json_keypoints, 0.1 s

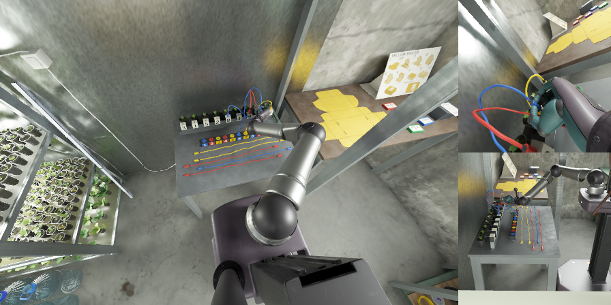R 763 -239 117, 96 1 -29, 1 -100 0, 0, tips 18 35 106, 18 56 109, 6 45 63, -10 43 56, -22 42 51. Base. Head -12 58. Camera 10 137 851, 52 -11 -85, -21 -98 0
{"arm": {"points": [648.1, -240.1, 152.4, 762.7, -228.5, 117.2, 762.9, -248.9, 117.1], "thumb": [17.9, 35.3, 106.0], "index": [18.4, 56.2, 109.0], "middle": [6.4, 45.3, 62.8], "ring": [-9.9, 42.7, 56.2], "little": [-22.1, 41.6, 50.7]}, "base": [0.0, 0.0, 0.000], "head": [-0.217, 1.013]}

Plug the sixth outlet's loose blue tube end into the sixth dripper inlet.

{"arm": {"points": [652.3, -230.0, 152.3, 767.0, -218.6, 117.2, 767.2, -238.6, 117.2], "thumb": [22.0, 62.0, 85.3], "index": [26.4, 27.0, 84.0], "middle": [6.4, 45.4, 62.8], "ring": [-10.0, 42.4, 57.0], "little": [-21.5, 41.7, 51.4]}}
